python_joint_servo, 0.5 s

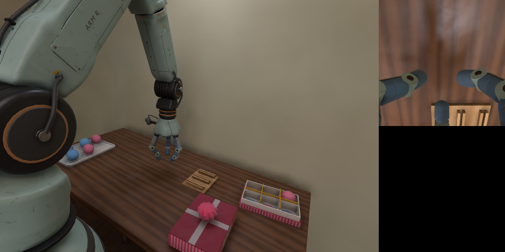R joints -9 25 118 -3 28 39, 403 66 81, 1 0 -100, 88 -48 0, 38, tips 0 -27 146, 23 14 147, -23 13 147. Torso joints 260. Base. Camera -124 -356 435, 80 50 -33, 55 -83 7
arm.servo_j([-0.152, 0.428, 2.063, -0.045, 0.494, 0.689])
arm.gripper.move(0.038)
arm.move_thumb(0.000, -0.027, 0.146)
arm.move_index(0.023, 0.014, 0.147)
arm.move_middle(-0.023, 0.013, 0.147)
torso.move(0.260)
base.move(0.000, 0.000, 0.000)

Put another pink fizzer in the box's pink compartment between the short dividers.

arm.servo_j([-0.437, 0.446, 2.050, -0.131, 0.503, 1.005])
arm.gripper.move(0.039)
arm.move_thumb(0.000, -0.028, 0.146)
arm.move_middle(-0.023, 0.014, 0.147)
